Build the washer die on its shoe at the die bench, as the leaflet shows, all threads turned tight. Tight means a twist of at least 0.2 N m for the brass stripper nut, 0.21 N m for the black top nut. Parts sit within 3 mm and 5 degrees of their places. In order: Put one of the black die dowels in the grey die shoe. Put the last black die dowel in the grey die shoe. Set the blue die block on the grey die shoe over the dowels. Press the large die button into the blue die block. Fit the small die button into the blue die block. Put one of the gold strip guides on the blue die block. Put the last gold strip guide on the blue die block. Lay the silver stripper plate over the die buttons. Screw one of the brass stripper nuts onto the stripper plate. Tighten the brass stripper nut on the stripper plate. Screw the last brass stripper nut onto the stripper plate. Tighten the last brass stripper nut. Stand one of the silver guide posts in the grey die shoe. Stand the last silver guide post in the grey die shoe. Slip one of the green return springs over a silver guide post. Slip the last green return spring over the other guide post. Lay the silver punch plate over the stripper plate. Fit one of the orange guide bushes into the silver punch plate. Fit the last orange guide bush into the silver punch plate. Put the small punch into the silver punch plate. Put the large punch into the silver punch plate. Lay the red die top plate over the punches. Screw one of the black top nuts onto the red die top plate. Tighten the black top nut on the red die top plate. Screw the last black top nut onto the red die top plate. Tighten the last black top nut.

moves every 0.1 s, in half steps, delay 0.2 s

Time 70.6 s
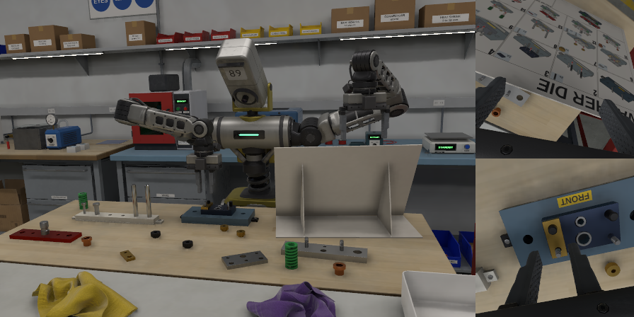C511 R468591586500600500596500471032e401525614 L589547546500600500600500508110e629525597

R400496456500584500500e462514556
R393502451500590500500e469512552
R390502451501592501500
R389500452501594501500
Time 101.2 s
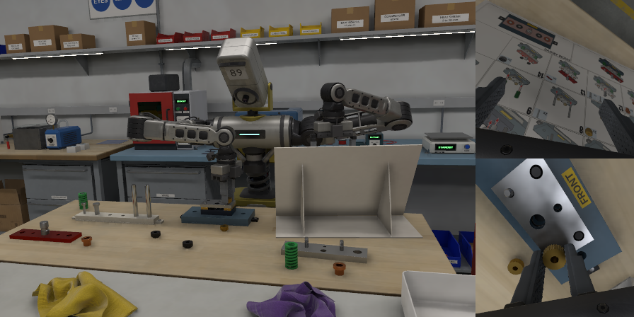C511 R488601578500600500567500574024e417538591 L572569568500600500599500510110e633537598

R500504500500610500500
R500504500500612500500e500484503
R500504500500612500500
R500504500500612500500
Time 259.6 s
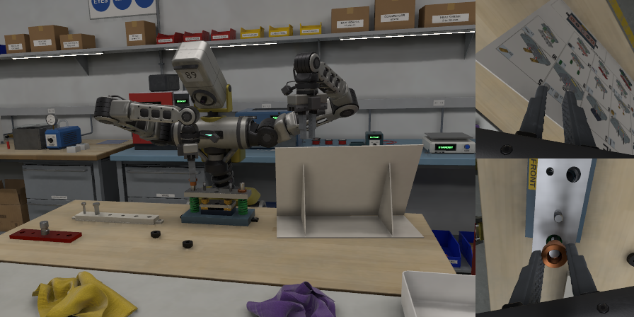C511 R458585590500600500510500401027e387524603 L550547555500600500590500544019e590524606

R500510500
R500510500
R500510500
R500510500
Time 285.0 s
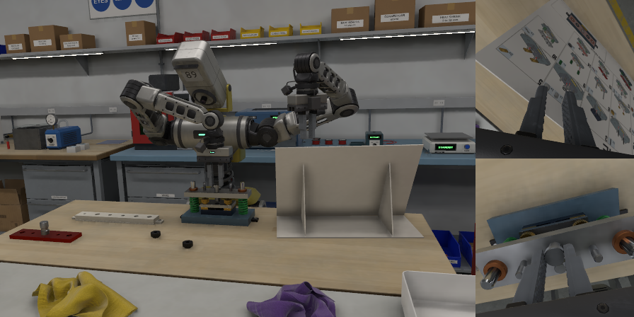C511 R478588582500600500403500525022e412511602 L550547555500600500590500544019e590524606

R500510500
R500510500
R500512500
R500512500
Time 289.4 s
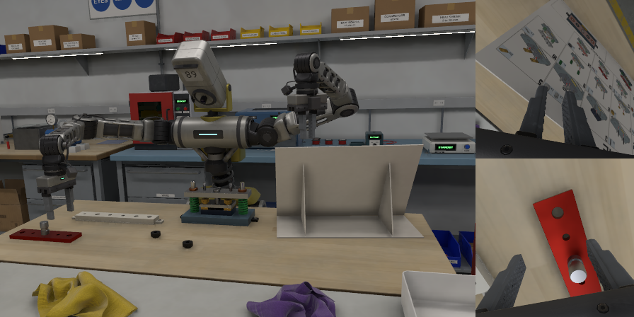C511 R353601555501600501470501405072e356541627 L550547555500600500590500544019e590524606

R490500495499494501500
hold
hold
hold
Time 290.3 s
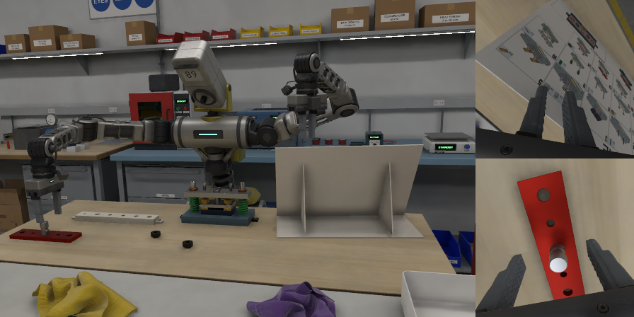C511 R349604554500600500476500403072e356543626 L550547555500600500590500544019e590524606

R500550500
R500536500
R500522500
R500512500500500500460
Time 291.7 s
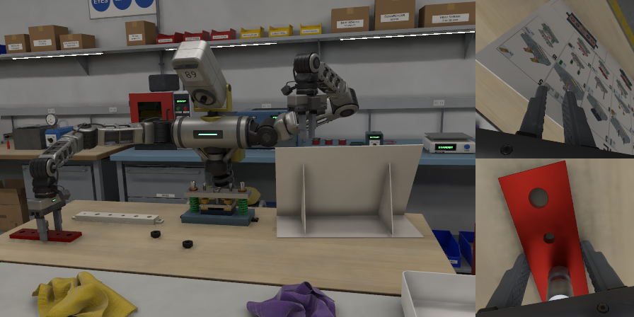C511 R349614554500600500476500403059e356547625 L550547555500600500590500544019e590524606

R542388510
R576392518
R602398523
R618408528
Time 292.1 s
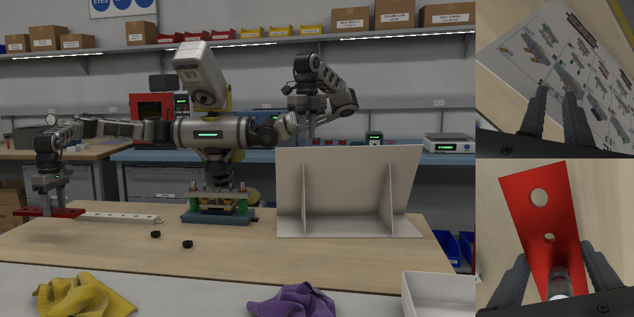C511 R358593556500600500476500403059e356536628 L550547555500600500590500544019e590524606

R625436530
R625466530
R625486530e519476482
R626494531e525474477
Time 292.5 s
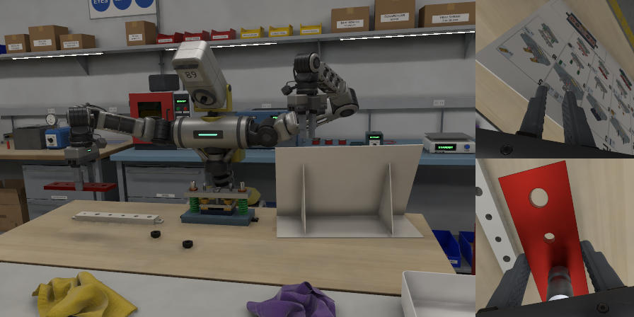C511 R385579562500600500476500403059e358529629 L550547555500600500590500544019e590524606

R626496531e531476469
R626496528500498500500e540478461
R626498528e549476456
R626500531e557476453
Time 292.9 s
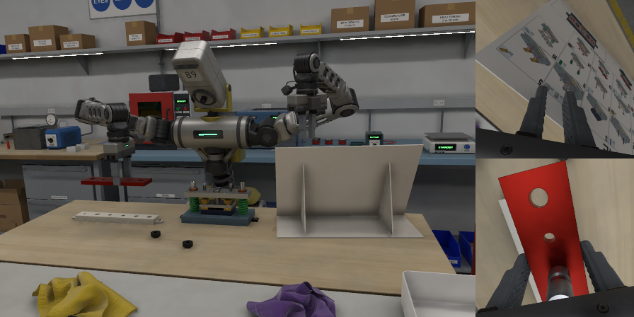C511 R412578568500600500476500403059e364524622 L550547555500600500590500544019e590524606

R626498531e564474452
R627496530e574476451
R626496528e583478451
R625498530e590480456
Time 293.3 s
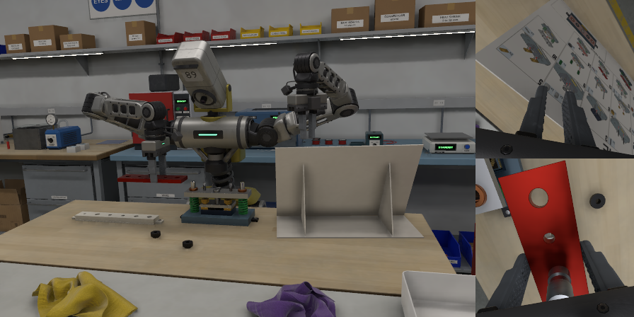C511 R439578574500600500476500403059e378519611 L550547555500600500590500544019e590524606

R625498530e598482462
R625498530e602486469
R618500528e602490475
R604504525e591496482
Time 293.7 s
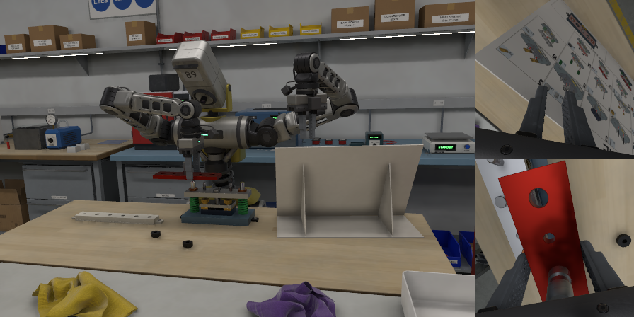C511 R467579580500600500476500403059e399515602 L550547555500600500590500544019e590524606

R573512517e566502489
R541518509e537506493
R515512502
hold
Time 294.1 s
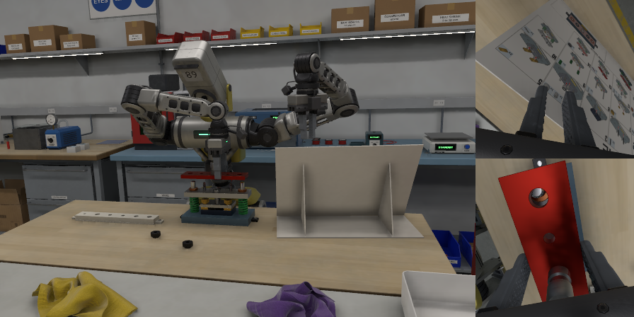C511 R484582583500600500476500403059e414515599 L550547555500600500590500544019e590524606

hold
hold
R499500501
R499502501
R499506501
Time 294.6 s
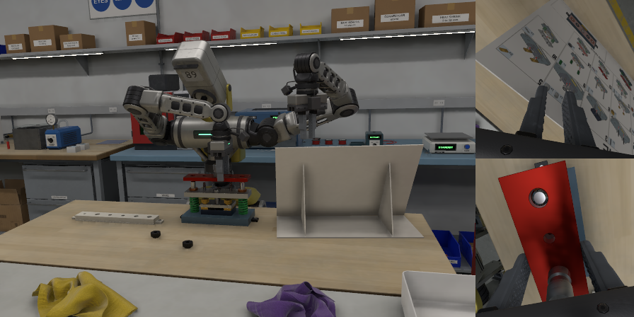C511 R484582583500600500477500403059e415516599 L550547555500600500590500544019e590524606

R499508501
R499508501
R500506500
R500508500
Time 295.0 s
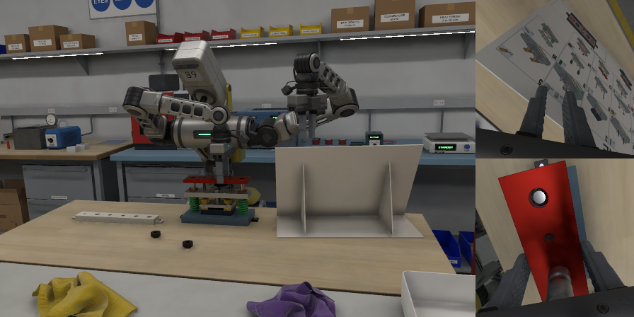C511 R484585584500600500477500403059e414516598 L550547555500600500590500544019e590524606

R500512500
R499508501500500500500
R500506500
R500508500
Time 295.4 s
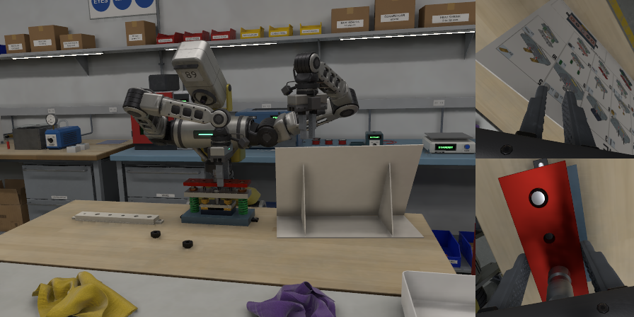C511 R484587583500600500477500403059e415518598 L550547555500600500590500544019e590524606

R500508500
R499508501
R499506501
R500502500
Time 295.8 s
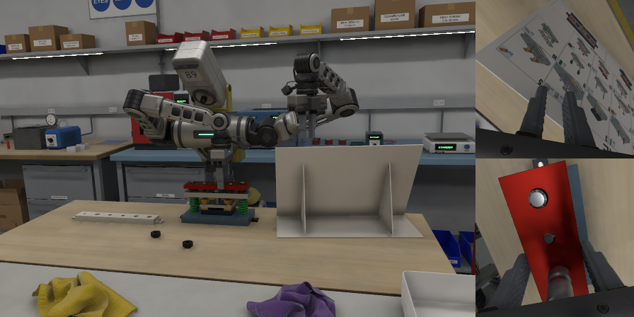C511 R484590584500600500477500403059e415519597 L550547555500600500590500544019e590524606

hold
hold
R500496500
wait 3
R500500500500500500510
R500500500500500500508
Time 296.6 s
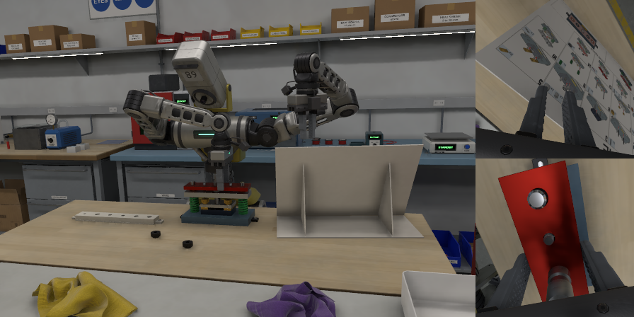C511 R484590583500600500477500403059e415519597 L550547555500600500590500544019e590524606

hold
hold
R499496501
R499484501
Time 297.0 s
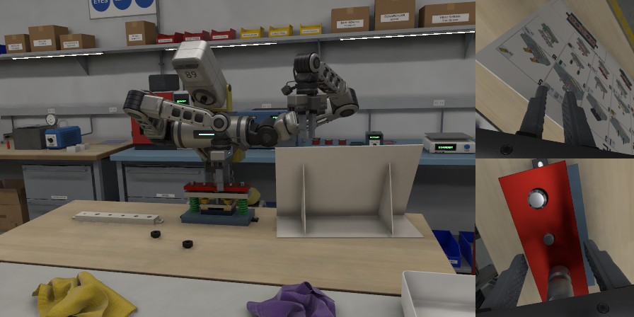C511 R484590583500600500477500403067e415519597 L550547555500600500590500544019e590524606

R500466500
R500440500
R493426495500494500500
R475436482500480500500
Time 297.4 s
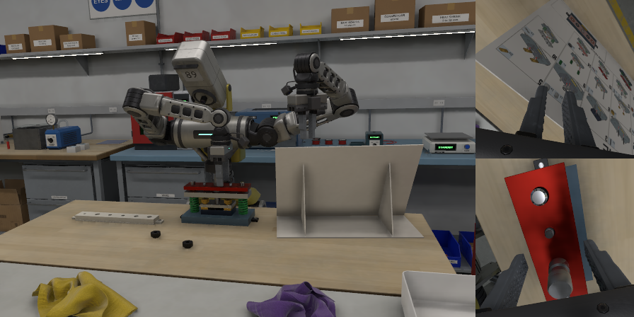C511 R484582584500600500477500403067e414516599 L550547555500600500590500544019e590524606

R452464465500462500476
R425504447501442501500
R407542433500428500500
R399570427500422500500
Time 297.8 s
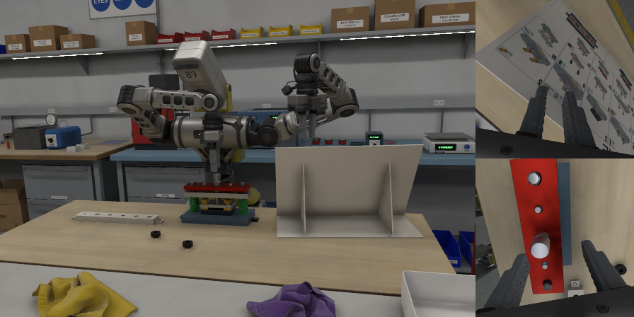C511 R474574577500600500505500400043e405517599 L550547555500600500590500544019e590524606

R399586427500420500500e432564497
R399592427499420501500
R400590429499422501500
R405586432500426500500
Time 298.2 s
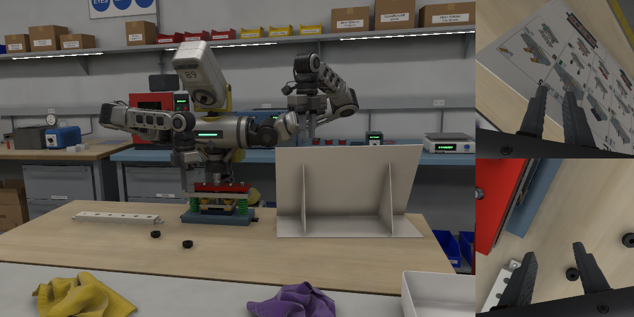C511 R451592561500600500560500420043e389532599 L550547555500600500590500544019e590524606

R419574441500436500500
R447550462499456501500
R471528480499474501500
R489510491
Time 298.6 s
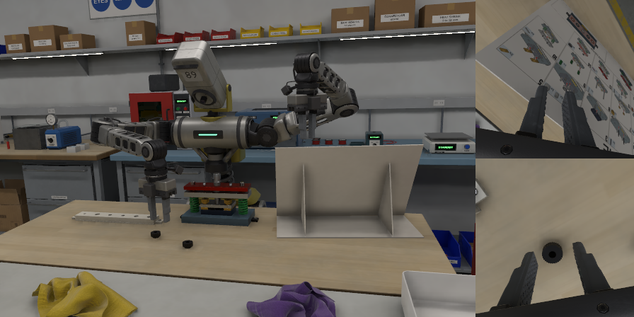C511 R433608549500600501589500455043e383543600 L550547555500600500590500544019e590524606

hold
R501498499
hold
hold
hold
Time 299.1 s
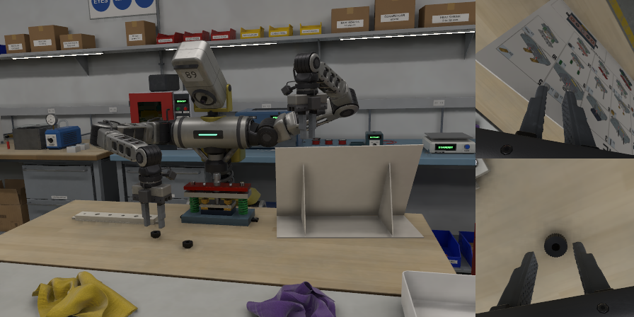C511 R432609548500600500591500459043e383544600 L550547555500600500590500544019e590524606

R503498500
hold
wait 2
R500512500
R500526500
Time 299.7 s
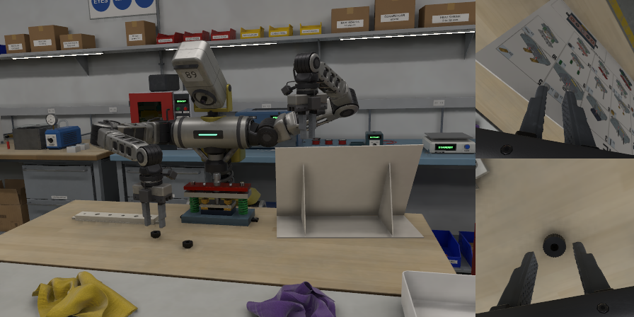C511 R432609548500600500591500459043e383544600 L550547555500600500590500544019e590524606

R500530500
R500528500
R500520500
R499510501500500500460
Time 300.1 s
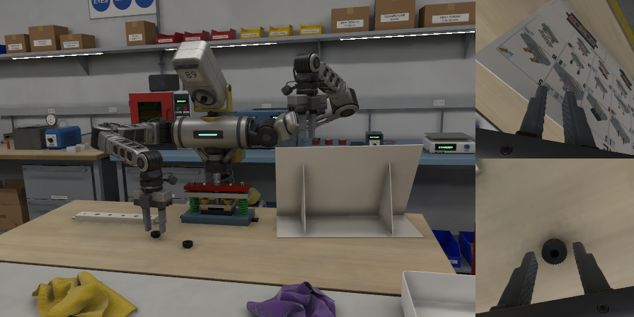C511 R432615548500600500591500459043e383547599 L550547555500600500590500544019e590524606

R500504503500500500460
R501502501500500500471
R500502500
hold
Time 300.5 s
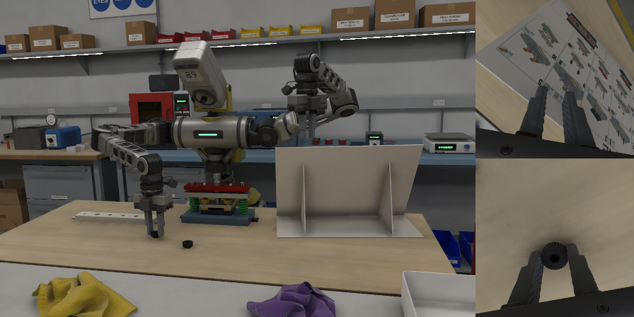C511 R432616548500600500591500459029e383547599 L550547555500600500590500544019e590524606

hold
R500500500
R500486500
R500466500
R503434503500496500500
R511408512500488500500
R530396533500466500500
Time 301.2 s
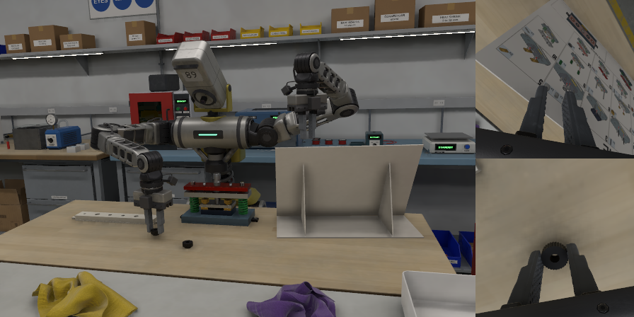C511 R432611548500600500591500459029e383544600 L550547555500600500590500544019e590524606

R548394556500444500500e505444509
R566402575500426500500e512444508
R577414587500414500500e521454502
R579444593501408501500e530470494
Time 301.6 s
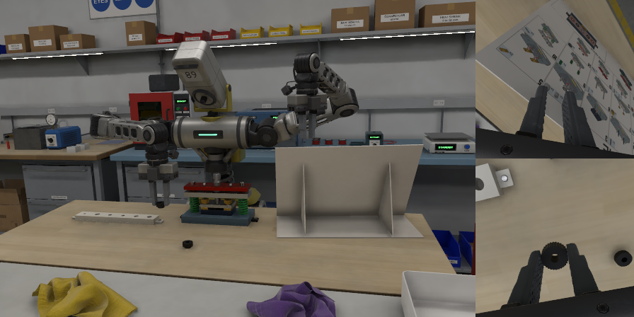C511 R440588557500600500599500490029e384532602 L550547555500600500590500544019e590524606

R578474591503408500500e535486487
R577494587501412499500
R569500578501420499500
R550506557500444500500
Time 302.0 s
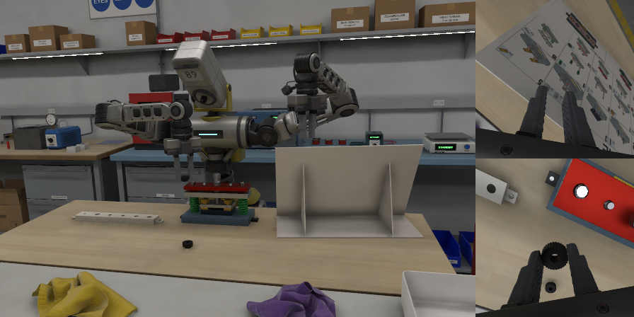C511 R458578577500600500583500556029e391528599 L550547555500600500590500544019e590524606

R530512533500468500500
R512518513501484499500
R503520503
R500514500
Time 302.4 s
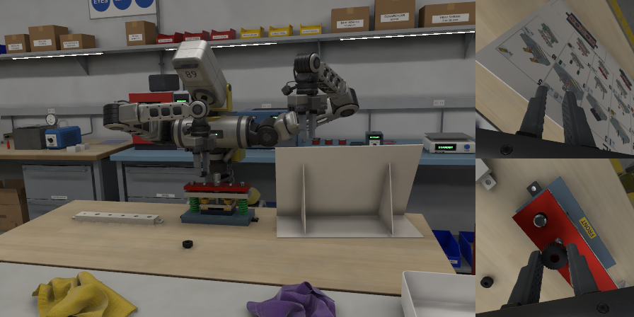C511 R468580587500600500557500582029e396529597 L550547555500600500590500544019e590524606

R500506500
hold
hold
hold
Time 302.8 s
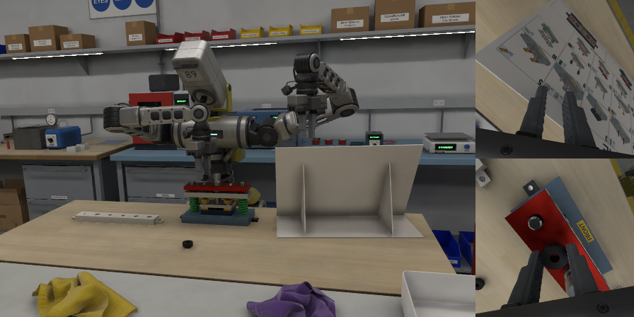C511 R468582587500600500556500583029e396531596 L550547555500600500590500544019e590524606

hold
R500500500
R500504500
R500508500
R500508500
R500508500
R500508500
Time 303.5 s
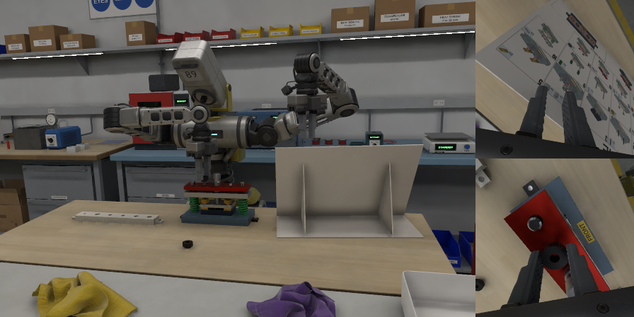C511 R468583587500600500556500583029e396531596 L550547555500600500590500544019e590524606

R500506500
hold
hold
R500504500500528500500
R500504500500558500500e501486504
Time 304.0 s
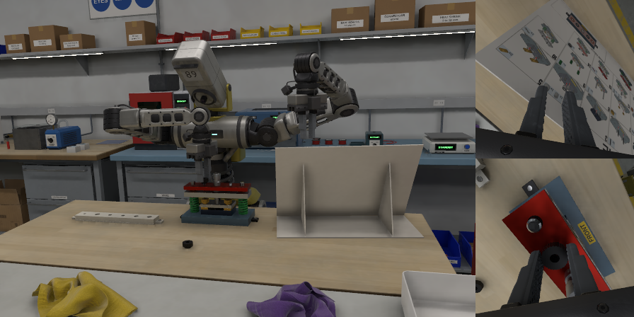C511 R468584587500600500556500583029e396532596 L550547555500600500590500544019e590524606

R500504500500584500500
R500504500500602500500
R500504500500610500500e502474509
R500504500500612500500
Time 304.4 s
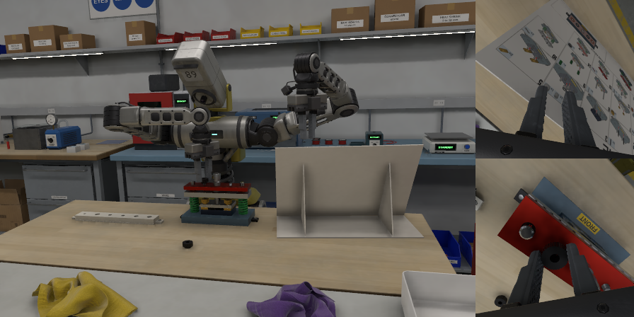C511 R468584587500600500588500547029e396528597 L550547555500600500590500544019e590524606

R500504500500612500500
R500504500500610500500e505470512
R500504500500610500500
R500504500500612500500
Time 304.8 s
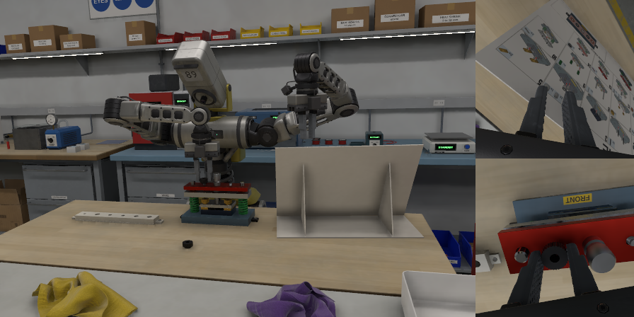C511 R468585587500600500594500467029e397522599 L550547555500600500590500544019e590524606

R500504500500612500500
R500504500500610500500e511468515
R500504500500610500500
R500504500500612500500
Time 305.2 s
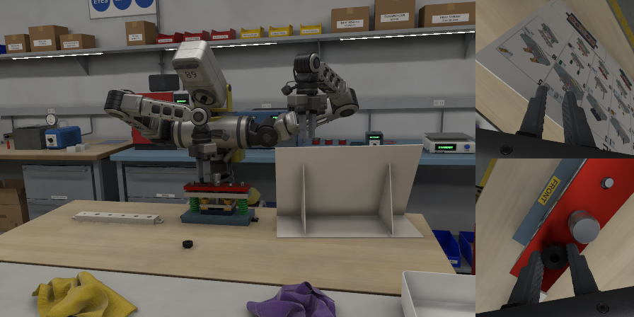C511 R468585587500600500539500408029e398515602 L550547555500600500590500544019e590524606

R500504500500612500500e513466518
R500504500500610500500
R500504500500610500500
R500504500500612500500e522464524
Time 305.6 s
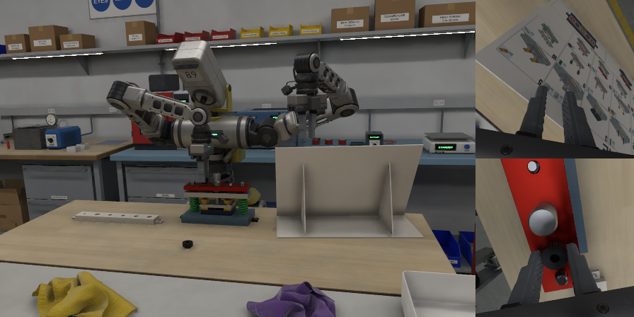C511 R468585587500600500458500409029e401508606 L550547555500600500590500544019e590524606

R500504500500612500500
R500504500500610500500
R500504500500610500500
R501504501500612500500e534462531
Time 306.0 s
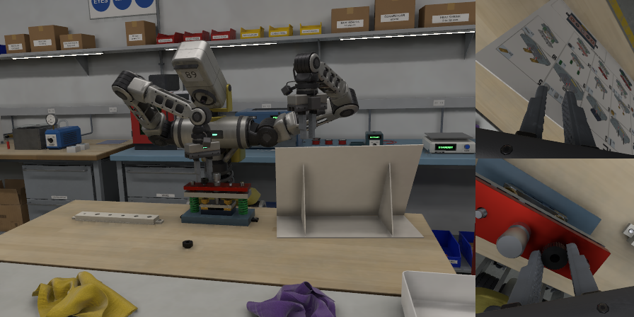C511 R468585587500600500404500470029e406501611 L550547555500600500590500544019e590524606

R501504501500612500500
R500504500500610500500
R500504500500610500500
R500504500500608500500
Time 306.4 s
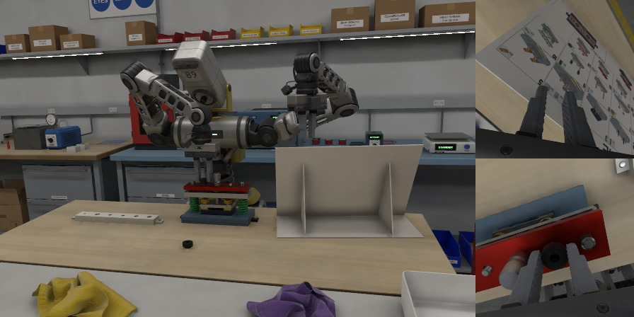C511 R468585587500600500414500551029e413493618 L550547555500600500590500544019e590524606

R500504500500592500500
R500504500500572500500
R500504500500542500500
hold
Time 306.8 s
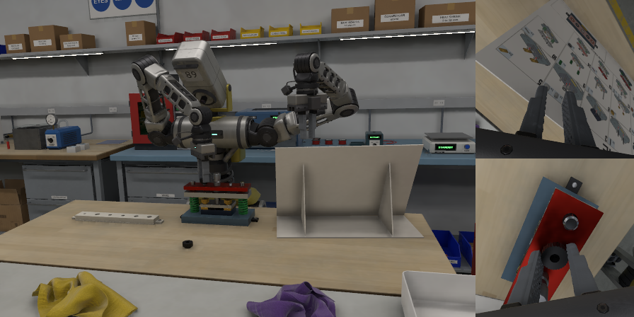C511 R468585587500600500470500595029e421489624 L550547555500600500590500544019e590524606

hold
R500502500500472500510e484508485
R500502500500440500507
R499502501500414500500
